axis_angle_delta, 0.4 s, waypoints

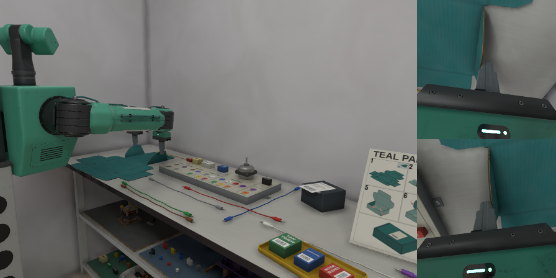R 750 -46 843, 0 -1 -100, 18 98 0, 0. L 802 217 844, 1 0 -100, 19 98 0, 0. Base. Camera -543 -1155 1254, 84 52 -19, 53 -85 1

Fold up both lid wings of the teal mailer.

right position: 0.8 4.3 -1.4; rotation: 0.94 -0.07 0.33 0.1; gripper: 0.0
left position: -0.8 -4.3 -1.5; rotation: -0.60 0.61 -0.53 0.3; gripper: 0.0
base: 0.0 0.0 0.0
